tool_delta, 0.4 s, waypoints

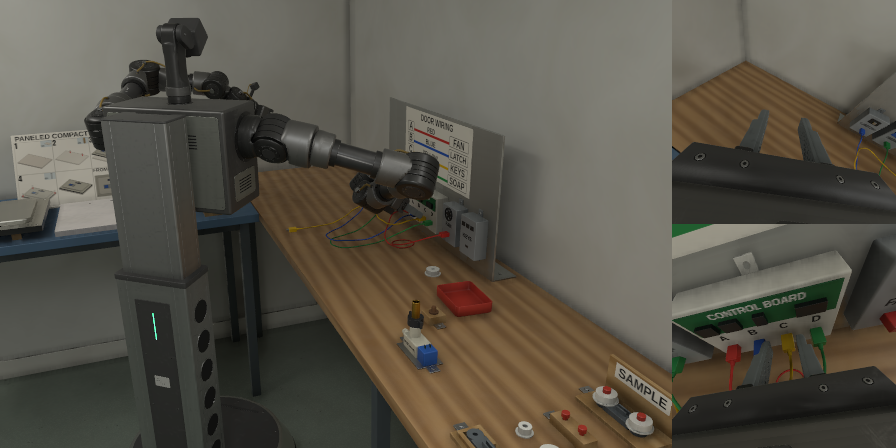R 239 641 1815, 77 57 28, 34 0 -94, 34. L -224 428 2243, 65 47 60, 68 0 -74, 42. Base. Camera 1568, -1 35 94, 100 2 0

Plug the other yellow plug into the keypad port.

R509443453551509496509 L500500500 B500500500
